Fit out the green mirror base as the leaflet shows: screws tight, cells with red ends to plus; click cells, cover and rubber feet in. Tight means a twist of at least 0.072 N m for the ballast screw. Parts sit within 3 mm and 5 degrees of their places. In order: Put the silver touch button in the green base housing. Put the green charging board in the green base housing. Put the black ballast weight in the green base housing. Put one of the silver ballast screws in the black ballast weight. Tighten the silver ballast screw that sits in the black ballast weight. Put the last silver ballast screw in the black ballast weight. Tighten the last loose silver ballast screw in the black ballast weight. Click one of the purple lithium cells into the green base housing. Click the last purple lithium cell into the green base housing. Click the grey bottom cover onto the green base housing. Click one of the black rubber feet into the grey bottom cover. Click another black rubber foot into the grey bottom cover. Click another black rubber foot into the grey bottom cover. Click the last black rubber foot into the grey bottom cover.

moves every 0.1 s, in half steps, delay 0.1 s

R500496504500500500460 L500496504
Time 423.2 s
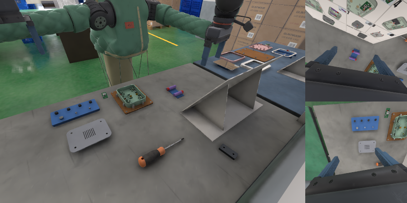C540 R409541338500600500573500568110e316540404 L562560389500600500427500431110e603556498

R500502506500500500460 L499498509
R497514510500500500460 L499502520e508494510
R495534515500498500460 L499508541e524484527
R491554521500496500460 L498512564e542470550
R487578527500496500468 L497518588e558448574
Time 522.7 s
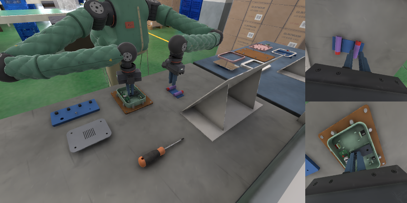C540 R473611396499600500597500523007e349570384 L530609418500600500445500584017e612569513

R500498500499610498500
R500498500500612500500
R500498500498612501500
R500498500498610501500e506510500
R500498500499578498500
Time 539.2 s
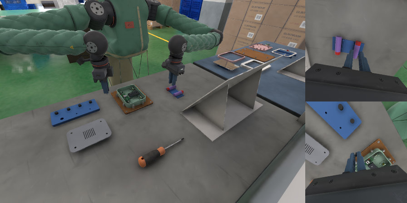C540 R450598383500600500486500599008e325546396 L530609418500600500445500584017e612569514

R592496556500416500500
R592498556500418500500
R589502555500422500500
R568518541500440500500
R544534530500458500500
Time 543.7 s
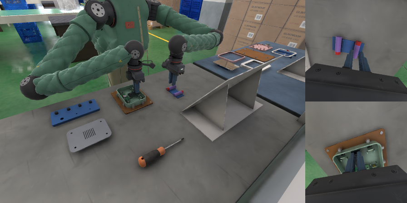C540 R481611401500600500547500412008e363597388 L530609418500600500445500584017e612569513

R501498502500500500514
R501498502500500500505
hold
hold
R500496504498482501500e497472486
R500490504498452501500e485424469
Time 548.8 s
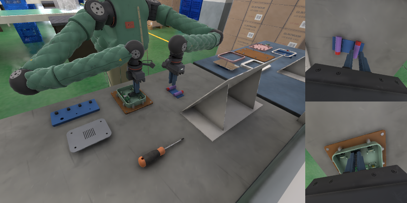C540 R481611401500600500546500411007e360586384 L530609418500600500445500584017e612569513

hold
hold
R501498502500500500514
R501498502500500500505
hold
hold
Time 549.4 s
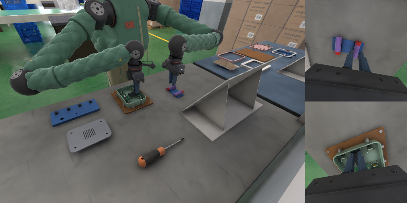C540 R481611400500600500542500409021e361587385 L530609418500600500445500584017e612569513

hold
hold
R499496503500494500500
R499492503500464500500
R499490503500430500500
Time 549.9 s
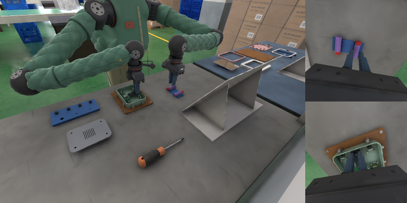C540 R481611400500600500547500412012e361587385 L530609418500600500445500584017e612569513

R500490504500414500500
R500492504500412500500
R501494502500406500500
R501496502500402500500
R501496502500398500500
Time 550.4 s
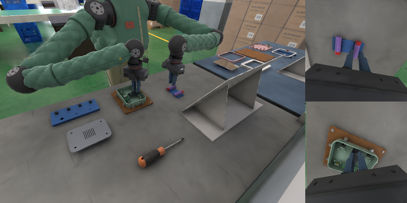C540 R481610400500600500596500474012e360583383 L530609418500600500445500584017e612569513

R501496502500396500500
R499496503500396500500
R499498503500398500500
R499498503500398500500
R501496502500398500500
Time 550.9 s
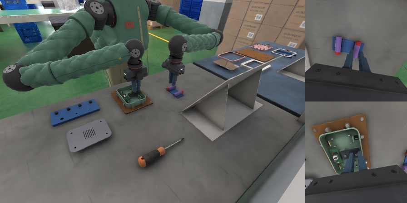C540 R481610400500600500576500565012e359580382 L530609418500600500445500584017e612569513

R501496504500398500500
R501496504500396500500
R499496503500398500500
R499496503500398500500
R499500503500396500500
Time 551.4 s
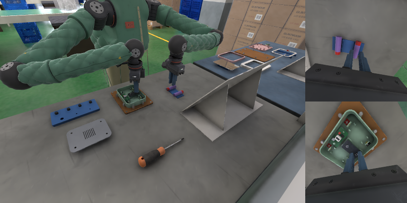C540 R481609400500600500492500600012e359577382 L530609418500600500445500584017e612569513

R501502502500388500500e502488495
R501502502500386500500
R501502502500396500500
R499502503500432500500
hold
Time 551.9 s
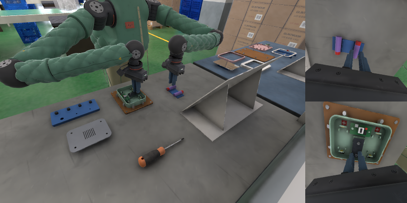C540 R481611400500600501413499549012e358574381 L530609418500600500445500584017e612569513

hold
hold
R501496504497514499488
R501496504497532499500
R499496503500564500500
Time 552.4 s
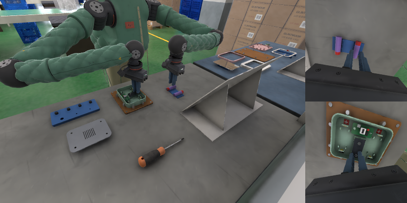C540 R481611401500600500415500552010e358573381 L530609418500600500445500584017e612569513

R499496503500592500500
R501498502500604500500
R501496502500608500500
R501496502500608500500
R501498502500608500500
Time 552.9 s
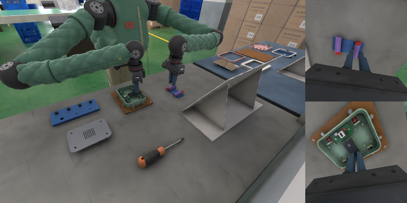C540 R481611401500600500486500599007e359576381 L530609418500600500445500584017e612569513

R501498502500606500500
R501498502500610500500e507512501
R501498502500610500500
R501498502499608498500
R501498502499610498500
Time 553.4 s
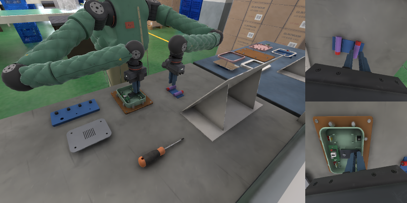C540 R481611401500600500577500564007e359579382 L530609418500600500445500584017e612569513

R501498502500608500500
R501498502500608500500
R501498502500608500500
R501498502500610500500
R501498502498608501500
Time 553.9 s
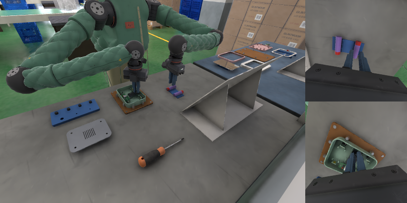C540 R481611401500600501595500469007e360584383 L530609418500600500445500584017e612569513

R501498502498608501500e508518503
R499498503500600500500
R499498503500564500500
R499498503498524501500
hold
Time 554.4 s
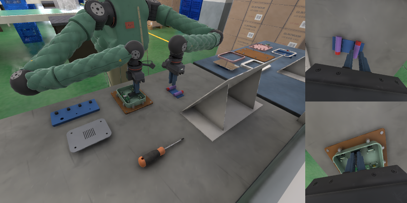C540 R481611401500600500545500411007e360587385 L530609418500600500445500584017e612569513

hold
R501498502500500500514
R501498502500500500505
hold
hold
hold
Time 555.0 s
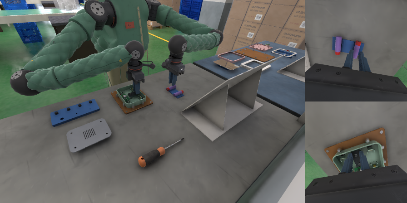C540 R481611400500600500545500411021e361587385 L530609418500600500445500584017e612569513

hold
R500496504500494500500
R499492503500464500500
R501490502500434500500
R501490502500418500500
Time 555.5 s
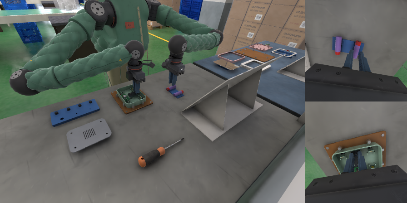C540 R481610400500600500560500420012e361587384 L530609418500600500445500584017e612569513

R499492503500414500500
R499492503500406500500
R499494503500402500500
R501496504500398500500
R501498504500398500500
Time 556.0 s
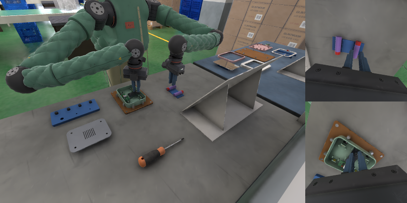C540 R481609400500600500600500494012e360583383 L530609418500600500445500584017e612569513

R501496502500400500500
R499496503500396500500
R499498503500396500500
R499496503500400500500
R501496502500400500500
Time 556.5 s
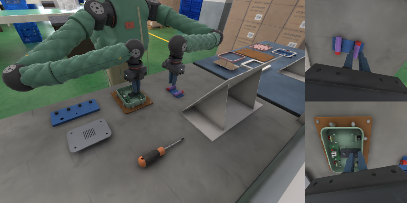C540 R481610401500600500563500578012e359580382 L530609418500600500445500584017e612569513

R501498502500398500500
R501498502500398500500e502486495
R499496503500398500500
R500498504500394500500
R501500504500390500500
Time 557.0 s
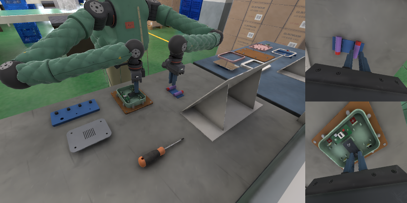C540 R481610400500600500472500596012e359576381 L530609418500600500445500584017e612569513

R501504502500388500500
R499504503500394500500
R499502503500436500500
R499498503500476500500
hold
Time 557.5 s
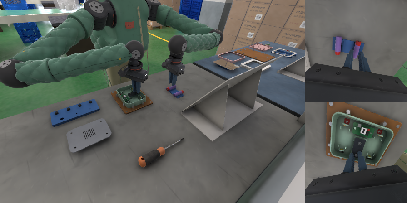C540 R481611401500600500411500546012e358574381 L530609418500600500445500584017e612569513

hold
R501498502497514499488
R501498502498532501500
R500496504500564500500
R501496502500592500500
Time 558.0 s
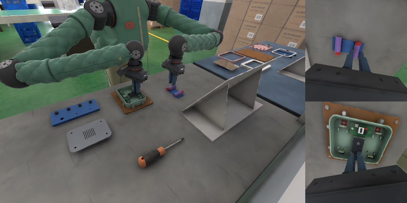C540 R481611400500600500420500560008e358574381 L530609418500600500445500584017e612569513

R501496502500606500500
R501496502500610500500
R501498502500608500500
R501498502500608500500e503510501
R501498502499608498500
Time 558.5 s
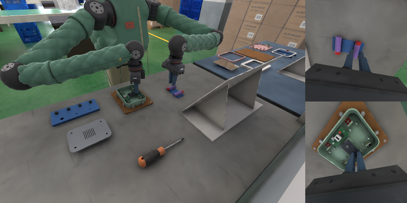C540 R481611401500600500505500600008e359577382 L530609418500600500445500584017e612569513

R501498502500610500500
R501498502500608500500
R501498502498608501500
R501498502498608501500
R501498502499608498500
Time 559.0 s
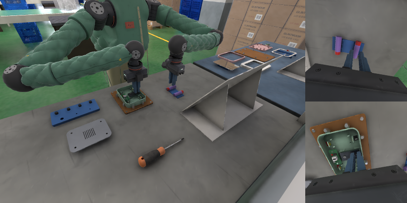C540 R481611401500600500583500556008e359580382 L530609418500600500445500584017e612569513

R501498502499610498500
R499498503500610500500
R499498503500610500500
R501498502498608501500
R501498502498610501500
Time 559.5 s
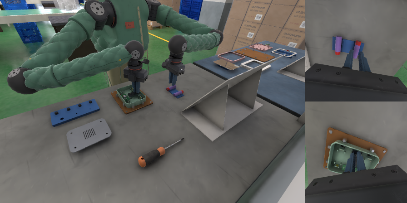C540 R481611401500600500587500450008e360585384 L530609418500600500445500584017e612569513

R499498503500600500500e506516504
R499498503500562500500
hold
R501498502500504500500
hold
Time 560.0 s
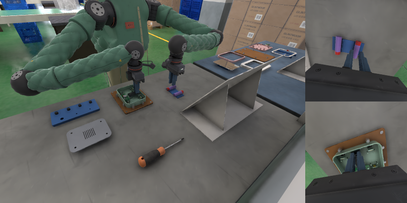C540 R481611401500600500545500411008e361588385 L530609418500600500445500584017e612569513

hold
R499498503498500501514
R499498503498500501505
hold
hold
